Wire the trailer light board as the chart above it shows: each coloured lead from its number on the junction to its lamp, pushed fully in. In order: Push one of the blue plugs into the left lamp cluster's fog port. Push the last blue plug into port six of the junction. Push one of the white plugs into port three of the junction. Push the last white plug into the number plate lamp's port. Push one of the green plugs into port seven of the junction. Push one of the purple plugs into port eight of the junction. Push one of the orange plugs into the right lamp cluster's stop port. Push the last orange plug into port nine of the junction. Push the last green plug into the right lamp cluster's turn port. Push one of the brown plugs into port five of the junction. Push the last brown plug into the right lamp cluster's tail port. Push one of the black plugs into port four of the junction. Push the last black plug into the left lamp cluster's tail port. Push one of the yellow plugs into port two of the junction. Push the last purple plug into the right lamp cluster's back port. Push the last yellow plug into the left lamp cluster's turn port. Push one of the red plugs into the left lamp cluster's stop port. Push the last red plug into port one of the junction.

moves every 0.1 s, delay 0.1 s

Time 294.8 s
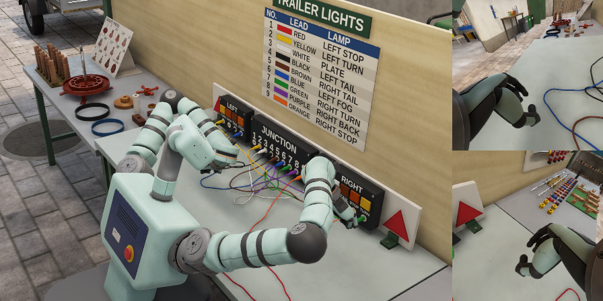C530 R585731551511589543566526429011t514523590i514556591m505536562e543689477 L487752652520585549596491475012t514478590i515443591m506464563e454689668

L501500444498489502500e543511476
L501500444498489502500e540513475
L501500445498488502500e538517474
L502501446498488501500
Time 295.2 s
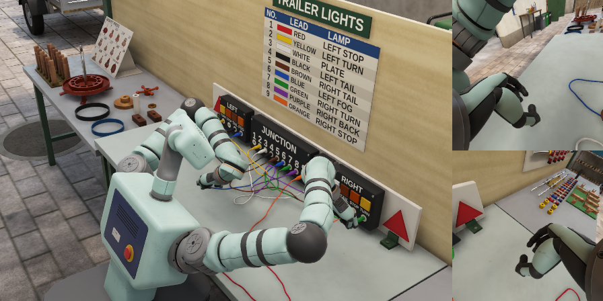C530 R585731551511589543566526429011t514523590i514556591m505536562e543689477 L487753628511585551599493492012t514478590i515443591m506464563e472693658

L502501445498489501500
L500503445498489502500
L500503445498488502500
L501504446498488501500
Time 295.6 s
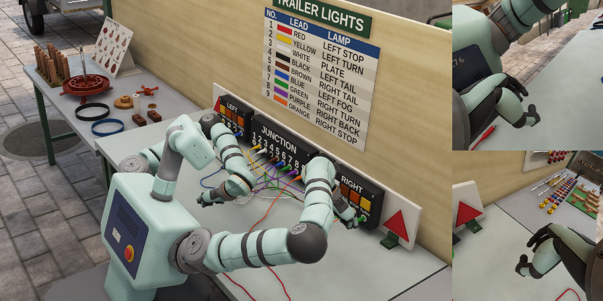C530 R585731551511589543566526429011t514523590i514556591m505536562e543689477 L488753604500586551599495509012t514478590i515443591m506464563e487704645

L501504446498489501500
L500504446498489501500
L500507449498487501500e514531466
L499511456498487501500
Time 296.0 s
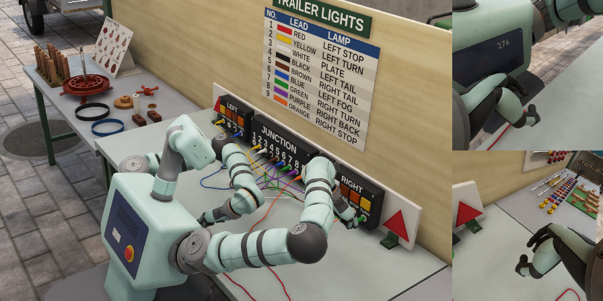C530 R585731551511589543566526429011t514523590i514556591m505536562e543689478 L488755580490586549597497525012t514478590i515443591m506464563e497715629

L496516472497487501500
L494519488497487501500
L495515499498491501500
L497509503499495500500
